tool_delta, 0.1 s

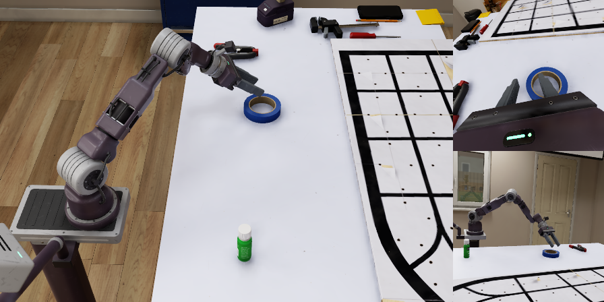R 79 1008 1297, 75 63 20, 26 0 -96, 50. Camera 1073, -1 70 71, 100 1 0

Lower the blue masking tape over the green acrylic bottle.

R486500523500500500500
